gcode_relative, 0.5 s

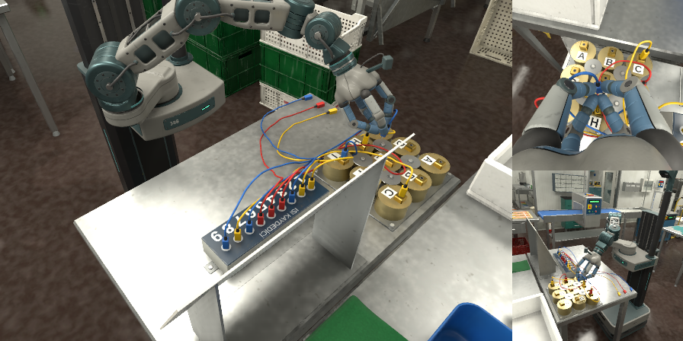R 645 280 128, 65 16 -74, -33 -82 -47, 7, tips 0 -16 158, 21 0 159, 0 11 155, -10 0 155. Base. Camera 1009 -427 717, -53 46 -71, 66 75 -1

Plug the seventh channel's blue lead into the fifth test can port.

G91 G1 X32.0 Y-5.2 Z-13.3 A0.3 B1.8 C0.3 S0.0
